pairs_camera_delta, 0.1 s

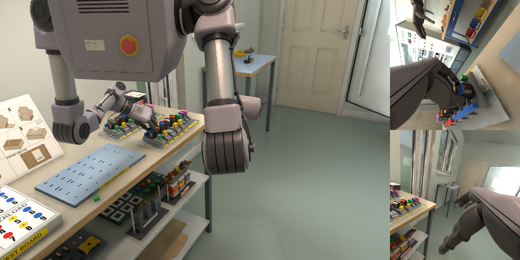R 141 -53 1113, -24 50 83, 37 -75 55, 96, tips 15 -12 123, 26 105 124, 5 106 125, -16 106 122, -40 102 103. L -199 -6 1334, 32 54 78, -91 -3 40, 18, tips 16 -22 125, 22 -67 128, 5 -42 113, -11 -40 66, -27 -38 59. Base. Camera 655, -3 -90 -44

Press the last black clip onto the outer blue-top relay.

R: position x=+0 y=+0 z=+0 index index_x=+0 index_y=+0 index_z=+0 ring ring_x=+0 ring_y=+0 ring_z=+0 | L: position x=+0 y=+3 z=+1 grip=-15 thumb thumb_x=+2 thumb_y=-15 thumb_z=-3 index index_x=-1 index_y=+13 index_z=-3 ring ring_x=+0 ring_y=+0 ring_z=+0 little little_x=+0 little_y=+0 little_z=+0
